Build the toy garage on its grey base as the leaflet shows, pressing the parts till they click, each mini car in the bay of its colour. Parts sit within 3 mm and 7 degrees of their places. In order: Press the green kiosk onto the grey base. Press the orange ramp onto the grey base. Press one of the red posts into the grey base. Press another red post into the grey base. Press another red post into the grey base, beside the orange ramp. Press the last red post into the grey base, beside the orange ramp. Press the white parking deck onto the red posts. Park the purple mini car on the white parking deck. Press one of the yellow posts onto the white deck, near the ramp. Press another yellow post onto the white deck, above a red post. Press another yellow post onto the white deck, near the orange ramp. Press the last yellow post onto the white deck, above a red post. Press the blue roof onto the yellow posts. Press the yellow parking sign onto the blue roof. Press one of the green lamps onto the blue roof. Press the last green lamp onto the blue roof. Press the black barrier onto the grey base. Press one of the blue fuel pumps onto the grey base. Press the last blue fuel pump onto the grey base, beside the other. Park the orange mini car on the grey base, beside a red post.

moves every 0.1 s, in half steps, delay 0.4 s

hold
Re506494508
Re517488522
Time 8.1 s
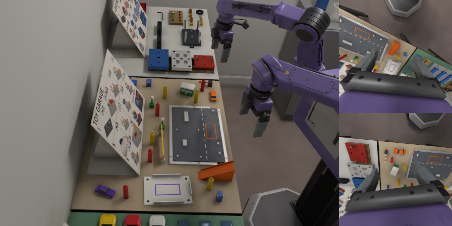C543 R565709565500600500529500404094e624637508 L579699453500600500529500404094e646639403

Re523482530
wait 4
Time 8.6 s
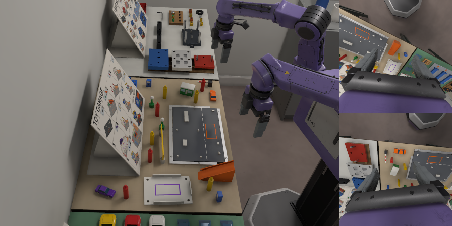C543 R565709565500600500529500404094e626635511 L579699453500600500529500404094e646640403

B502500496
B507500485
B513500471
R497502502 B518499458
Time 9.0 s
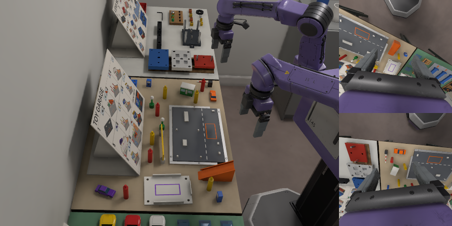C543 R565709565500600500529500404094e627634512 L579699453500600500529500404094e646639403

L495502504 B523499448
B528498439
R501500502 B531498432
B533498428
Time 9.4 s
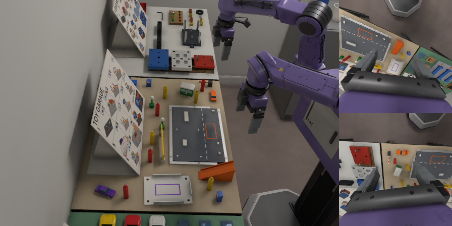C543 R567709571500600500523500403094e626634513 L574699458500600500523500403094e641639404

R501500502 B534498426
R501500502 B534498425
B533498428
B530498434
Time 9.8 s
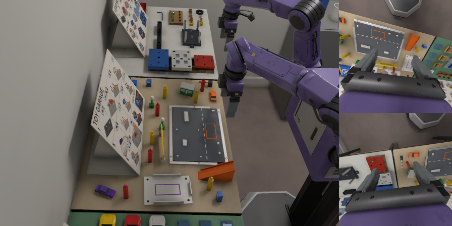C543 R575709589500600500504500400094e622634521 L560699477500600500504500400094e617639411

B526498442
B522499453
R500498497 B517499465
B511499477
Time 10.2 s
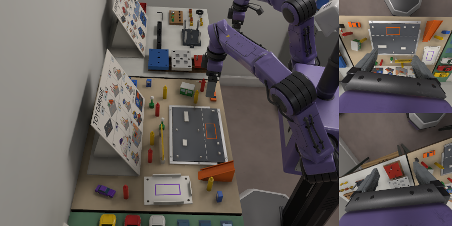C543 R588709607500600500482500402094e619634530 L549699501500600500482500402094e589639424

L502498496
R500498497 L502498496 B506500507
B514500524
R493500498 L495502496 B524501541
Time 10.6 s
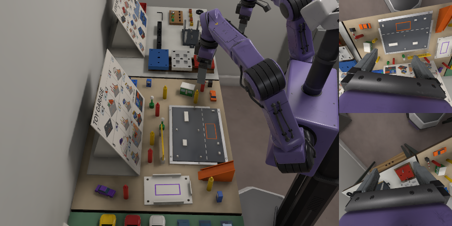C543 R597709617500600500469500405094e618634538 L544699518500600500469500405094e571639438

B531501556
R489502499 B536502564
L498500497 B538502566
B536502562
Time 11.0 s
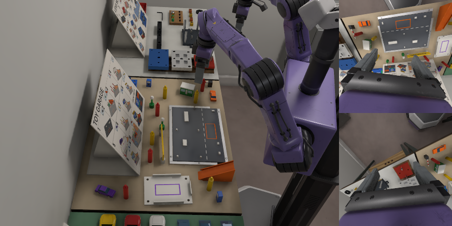C543 R585709616499600500475500403094e609634538 L538698513499600500475500403094e568639435

R502498499 B530501552
B521501537
R506500501 B511500519
R510498503
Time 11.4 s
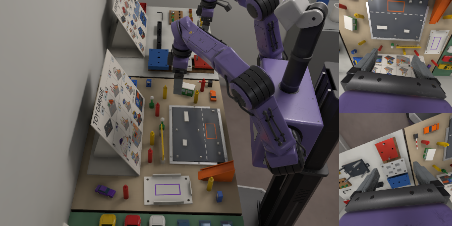C543 R547709607500600500491500400094e589634535 L519699498500600500491500400094e564639428

R511498504 L508496504
hold
hold
hold
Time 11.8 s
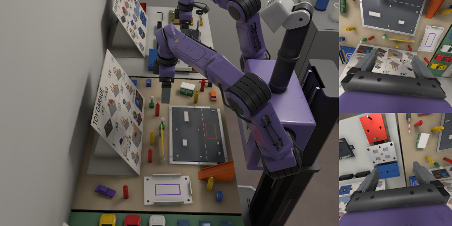C543 R528709599501600500501500400094e573634531 L510699488500600500501500400094e561639421

hold
hold
hold
hold
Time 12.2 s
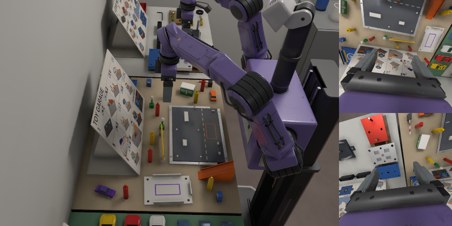C543 R529709600500600500500500400094e573634531 L510699489500600500500500400094e561639422

hold
R488490491500494500494
R476482483500484503470
R463490475498462507500
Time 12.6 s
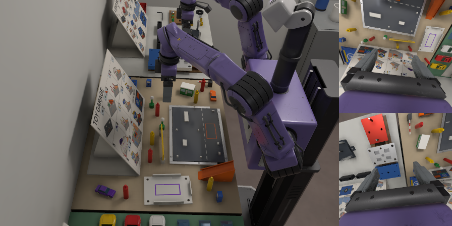C543 R529709600500600500500500400094e573634531 L510699489500600500500500400094e561639422

R455506469496442511494
R448522462494430512500e510492523
R442530459495426514500e505494526
R446534456493424513500e502496532
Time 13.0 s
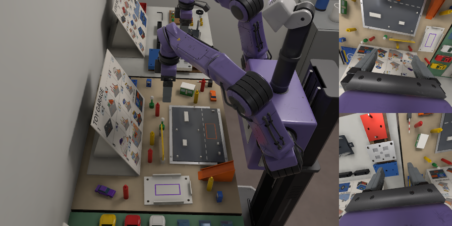C543 R525707598498600500511500401064e574634531 L510699489500600500500500400094e561639422

R453534456493424513500e494500528
R463536455489424511500e486504524
R470536455487424510500e482504526
R480536458488424507500e480508523
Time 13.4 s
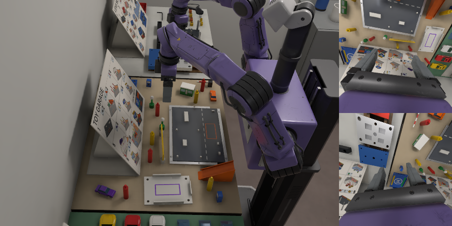C543 R515712590492599494556499417058e576633536 L510699489500600500500500400094e561639422

R486534460488424507500e482506526
R498534461487424505500e486506531
R506534462485424504500e491504540
R517536464486424501500e491506540
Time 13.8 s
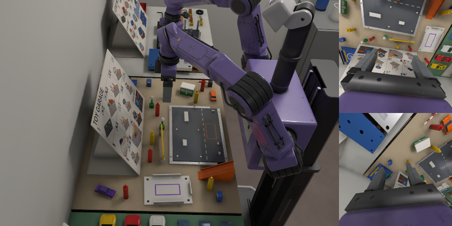C543 R509719582492598482589498454058e572634541 L510699489500600500500500400094e561639422

R524534466486424498500e491506537
R535534467486424498500e492506532
R542534470485424497500e494506528
R552534472486426495500e493506521
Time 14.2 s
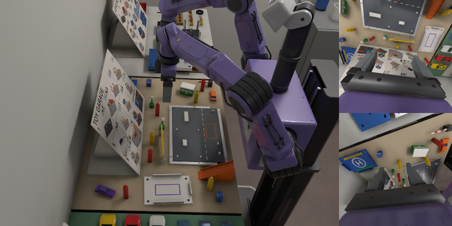C543 R510726574502596471600499503058e570635548 L510699489500600500500500400094e561639422

R559534474488426491500
R567534478490424490500
R571534480491424489500
R569530484491426489500
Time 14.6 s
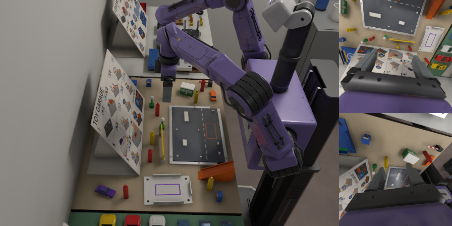C543 R517732569520593468586499551058e568636553 L510699489500600500500500400094e561639422

R561530488493430488500
R551532491494450492500
R538536490496472495500
R523530494499488498500
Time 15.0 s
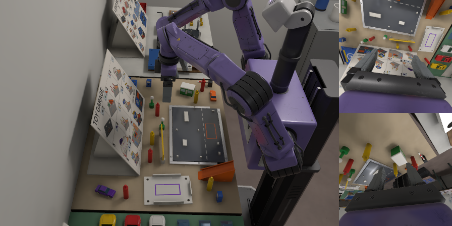C543 R529738565538589476556499583058e568636554 L510699489500600500500500400094e561639422

R509522498
R500514500
R500510500
hold
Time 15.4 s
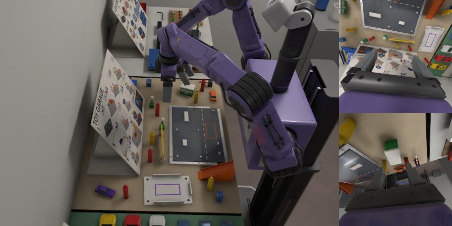C543 R538745563548586486528500596058e567637555 L510699489500600500500500400094e561639422

hold
hold
R497520500500502500500
R496540498
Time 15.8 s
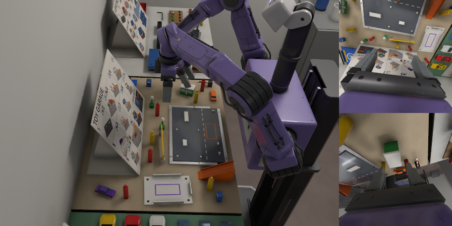C543 R538747563548586486528500596058e566637556 L510699489500600500500500400094e561639422

R497550500
R497544500e475520517
R500530500e487514523
R500514500501500502460e499506521
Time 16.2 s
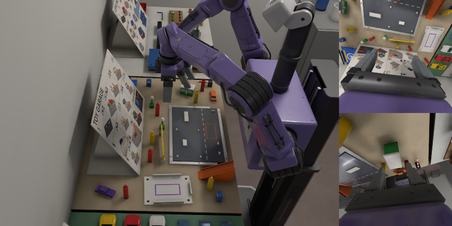C543 R538750563548586486528500596058e565638556 L510699488500600500500500400094e561639422

R500504500501500502460
R500500500501500502460
R500500500500500500490
R500496497500500500490
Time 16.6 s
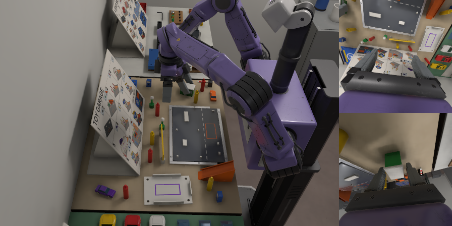C543 R538757563548586486528500596058e560642559 L510699489500600500500500400094e561639422

R494478489500502500490
R488460474500506500500
R470458439500524500500
R455468406500546500500
R445480381500558500500e493496468
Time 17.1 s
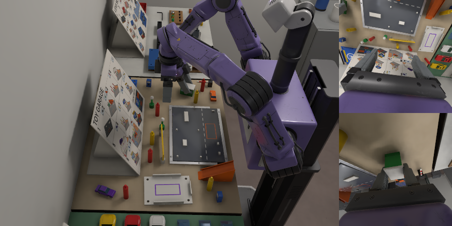C543 R538757563548587486529500596043e561641560 L510699489500600500500500400094e561639422

R446488369497562500500e492498463
R457492364497562500500e498496461
R469494359498564501500e508492461
R483492358498564501500e518486458
